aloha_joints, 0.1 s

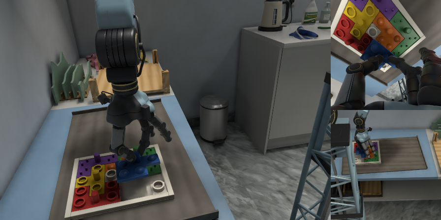R joints 41 75 22 116 69 -23 38, 506 -155 108, -1 0 -100, -76 -65 1, 10, tips 0 -18 175, 30 96 176, 0 16 177, -30 101 174. Torso joints 882. Camera 507 384 506, -14 -87 -46, -98 20 -6
[0.716, 1.304, 0.385, 2.025, 1.196, -0.409, 0.665, 0.07, 0.000, -0.018, 0.175, 0.030, 0.096, 0.176, 0.000, 0.016, 0.177, -0.030, 0.101, 0.174, 0.882]

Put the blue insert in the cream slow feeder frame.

[0.724, 1.357, 0.412, 2.014, 1.132, -0.448, 0.744, 0.00, 0.000, 0.010, 0.160, 0.030, 0.094, 0.176, 0.000, -0.027, 0.151, -0.030, 0.100, 0.174, 0.883]
